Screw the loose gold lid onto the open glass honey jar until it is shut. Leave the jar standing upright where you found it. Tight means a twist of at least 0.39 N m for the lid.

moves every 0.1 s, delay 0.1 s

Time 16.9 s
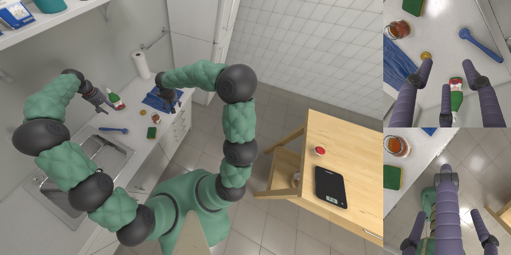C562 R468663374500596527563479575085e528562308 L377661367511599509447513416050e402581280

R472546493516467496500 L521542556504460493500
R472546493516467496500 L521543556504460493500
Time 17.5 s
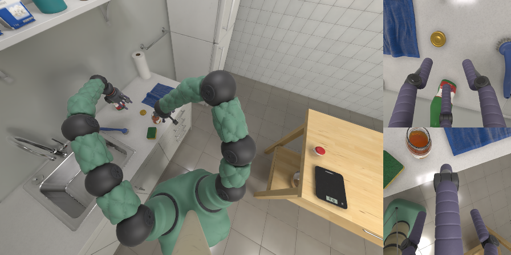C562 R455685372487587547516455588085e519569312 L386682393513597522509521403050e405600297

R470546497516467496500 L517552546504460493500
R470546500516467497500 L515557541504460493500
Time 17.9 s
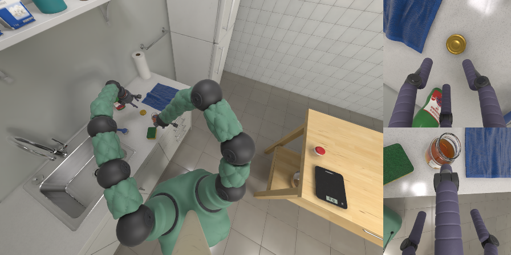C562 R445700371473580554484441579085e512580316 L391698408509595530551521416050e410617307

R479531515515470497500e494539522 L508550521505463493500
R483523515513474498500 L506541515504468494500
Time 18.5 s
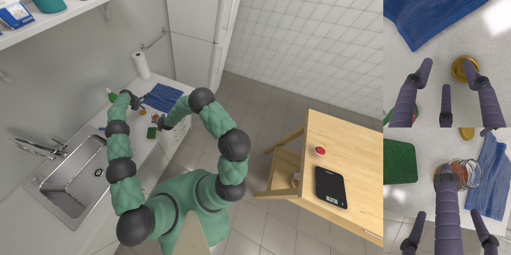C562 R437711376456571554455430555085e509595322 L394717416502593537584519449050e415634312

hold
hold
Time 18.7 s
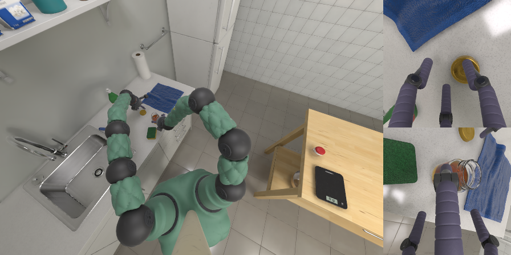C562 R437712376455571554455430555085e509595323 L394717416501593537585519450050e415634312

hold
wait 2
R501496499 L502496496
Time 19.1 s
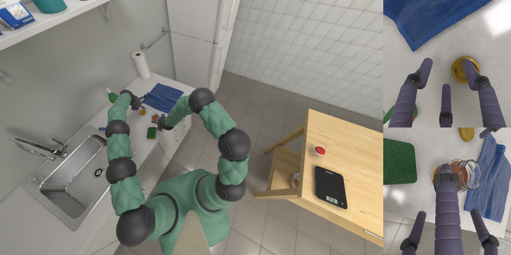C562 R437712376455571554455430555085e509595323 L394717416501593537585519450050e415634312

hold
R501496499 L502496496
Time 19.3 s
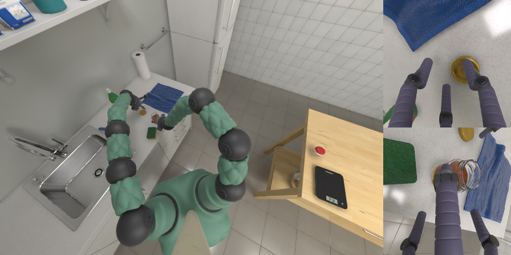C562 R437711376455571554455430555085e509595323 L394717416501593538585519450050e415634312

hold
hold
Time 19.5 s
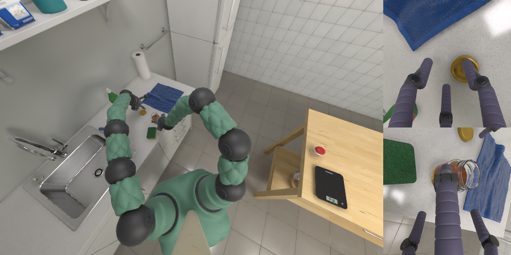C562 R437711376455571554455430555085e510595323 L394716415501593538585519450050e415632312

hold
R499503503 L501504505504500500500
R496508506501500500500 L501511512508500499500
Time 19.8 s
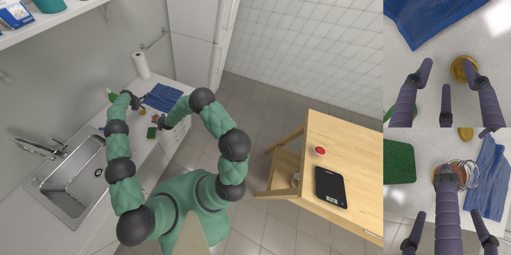C562 R437711376455571554455430555085e510595323 L394716415501593537585519450050e415632311

R493514510 L501519516510500499500
R490517513 L501523515509500500500
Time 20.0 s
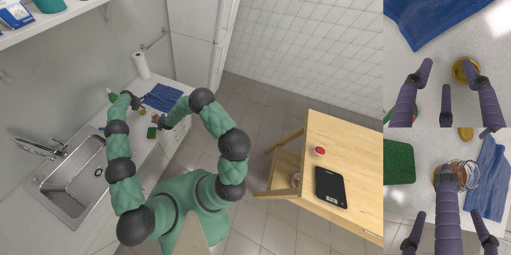C562 R436712377455571554455430555085e509596324 L394718417502592540585520451050e415634312

R489519513 L501520509
R490519513 L501517502503500500500
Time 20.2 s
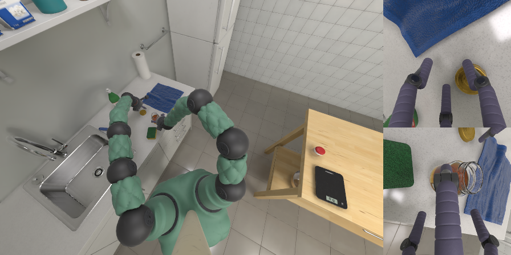C562 R435715379455571554455429554085e508599325 L394721420502589545585522452050e415638312

R492516511 L500511494499500500500
R494512508 L500506488495500500500
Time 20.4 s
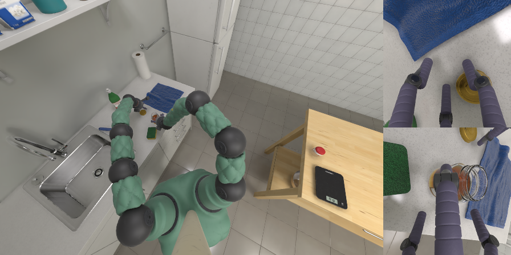C562 R433718381455571554455429554085e506602326 L394725421502588547585523452050e416642312

R496507505 L500502483492500501500
L501500479490500501500
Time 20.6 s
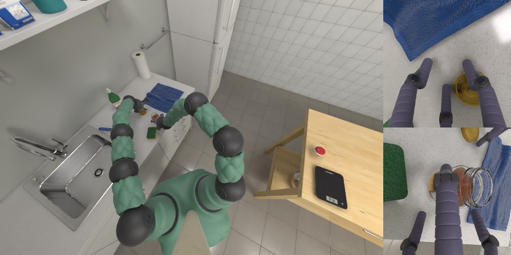C562 R432720383455571555455429554085e505605327 L394727420502589545585522452050e416643312

L501500476488500501500
L501500474487500500500
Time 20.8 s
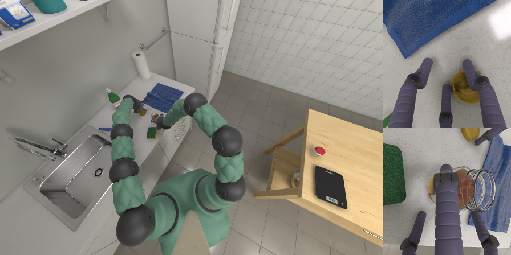C562 R431722383455571554455429554085e504606327 L394727417502591541585521451050e416642312

L500500473487500500500
L500500473488499500500
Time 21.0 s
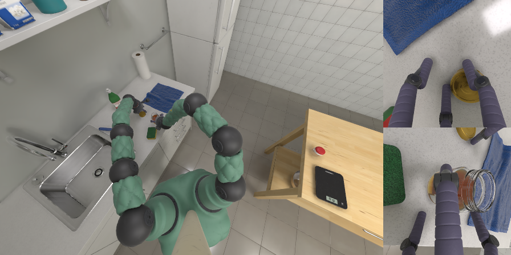C562 R431722384455571555455429554085e504606328 L394727414502594535584517449050e416642312

L500500474488500501500
L501500476489500501500
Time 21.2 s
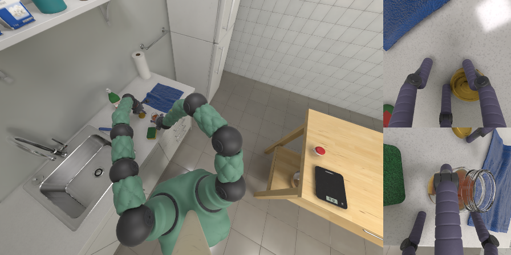C562 R431722384455571555455429554085e504606328 L393728410502596528585514448050e416641312

L501499480491500501500
L501499484493500500529
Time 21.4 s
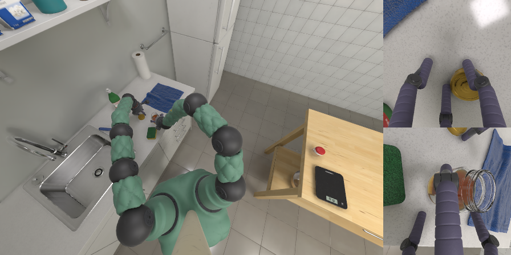C562 R431722384455571555455429554085e504606328 L393728407501597523585511448050e416641312

L501499488
hold
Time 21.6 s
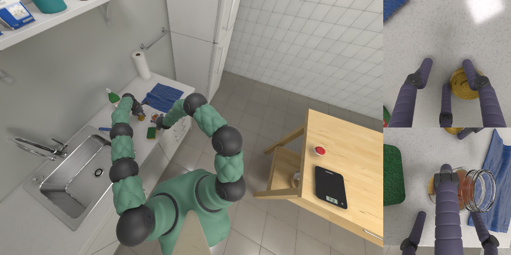C562 R431722384455571555455429554085e504606328 L393728405501598518585509447050e416641312

L501498495
hold
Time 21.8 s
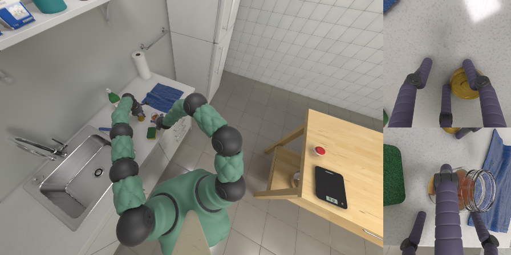C562 R431722384455571555455429554085e504606328 L393728403501599517585508447062e416641312

hold
L502498497499500501500
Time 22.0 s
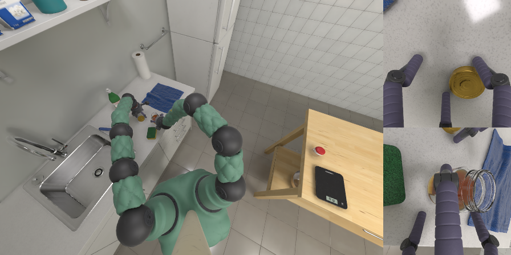C562 R431722384455571555455429554085e504606328 L393728403501599517585508447079e416641312

L501498491497500501500
L501499484494500501500
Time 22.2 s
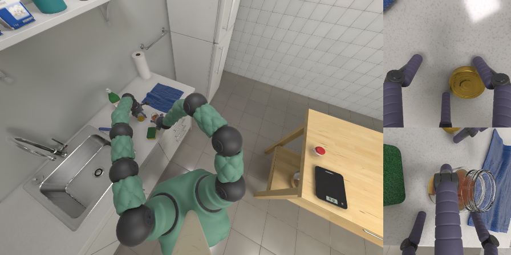C562 R431722384455571555455429554085e504606328 L393728403501599516585508447079e416641312

L501499477491500500500
L501500473489500500500
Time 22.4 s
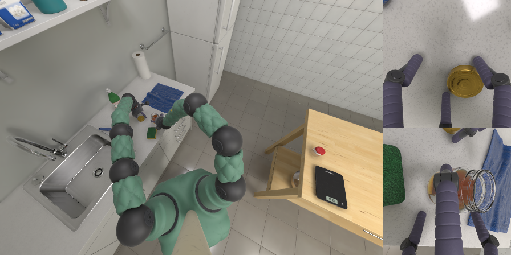C562 R431722383455571555455429554085e504606327 L393728402500599514585507447079e416640312

L501501475489500500500
L500500479491500501500
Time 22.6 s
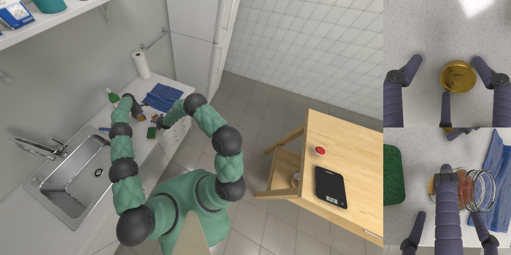C562 R431722384455571555455429554085e504606328 L393729398501600509585504447079e416640312

hold
L501498491
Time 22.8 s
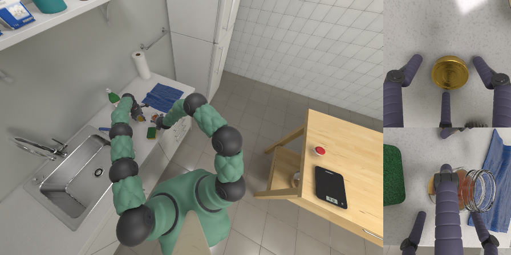C562 R431722384455571555455429554085e504606328 L393729395500600503585501447079e416640312

hold
L502498497499500500460
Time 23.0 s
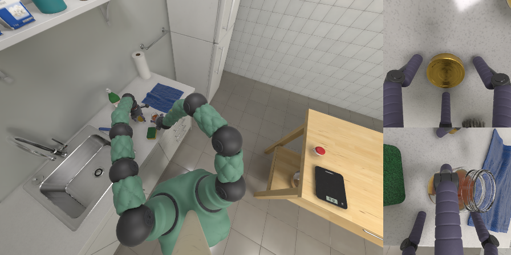C562 R431722384455571555455429554085e504606328 L393729394500600501585501447079e416640312

hold
hold
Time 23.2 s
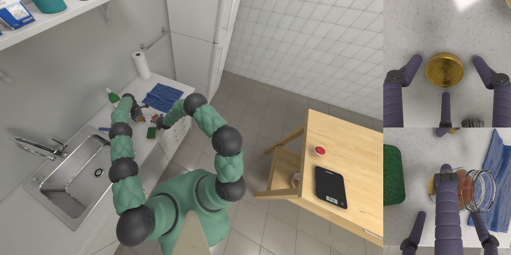C562 R431722384455571555455429554085e504606328 L393729393500600501585500447079e416640312

hold
L501497497
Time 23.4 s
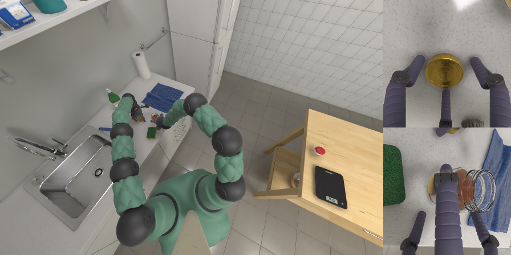C562 R431722384455571555455429554085e504606328 L393729394500600500585500447065e416641313

hold
hold
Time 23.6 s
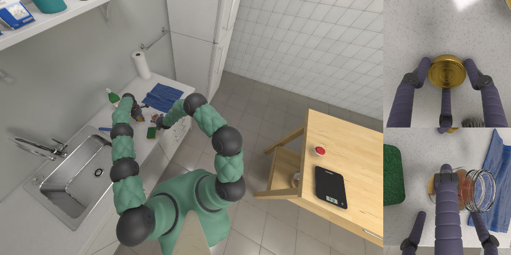C562 R431722384455571555455429554085e504606328 L393729394500600500585500447055e416641313

hold
hold
hold
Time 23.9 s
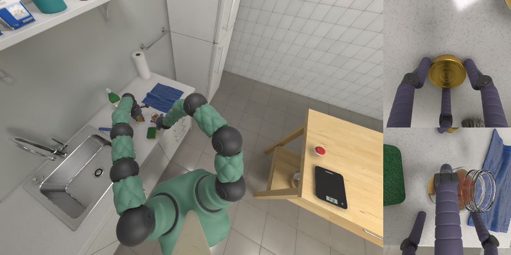C562 R431722384455571555455429554085e504606328 L393729393500600500585500447055e416641313

R501498499500500500473 L502490497
L503481497
L507467497500501500500
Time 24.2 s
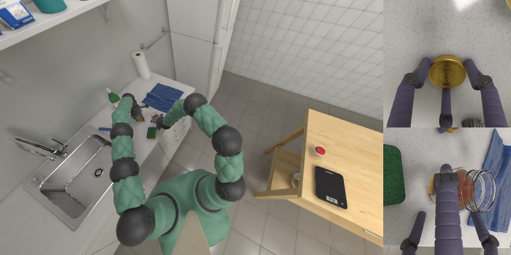C562 R431722384455571555455429554085e504606328 L393729393500600500585500447055e416641313

L512458496
L520451495500502500500
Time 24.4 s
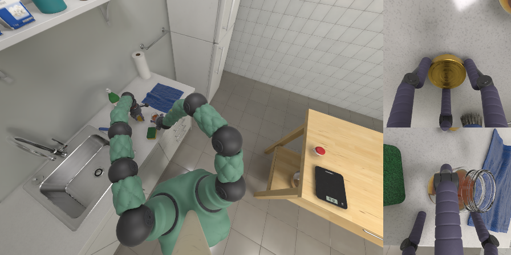C562 R431722383455571554455429554084e504606327 L393725393500600500584500446055e416637312

L528449494
R501499499 L536451493
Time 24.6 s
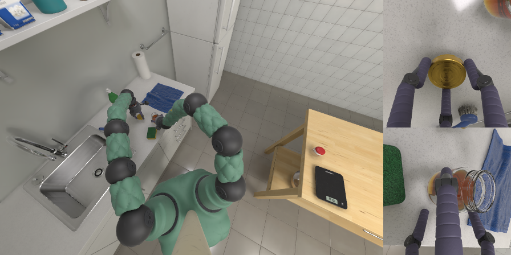C562 R431721384455571555455429554075e504606328 L395718393500600500584500446055e416629311

L543456493500501500500
L548462492
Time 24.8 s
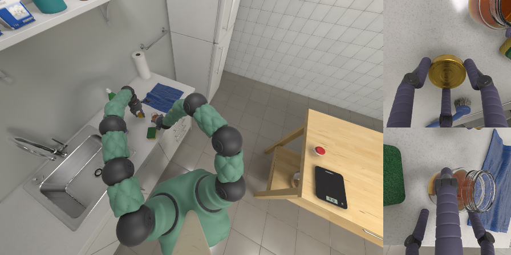C562 R431721384455571555455429554074e504606328 L400711392500600501584501445055e417620310

L552469492500502500500
L553479491
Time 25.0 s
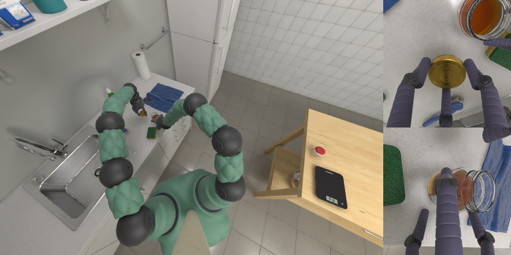C562 R431721384455571555455429554074e504606328 L407705391500600501583501445055e419613309

L550488492500502499500
L541498493
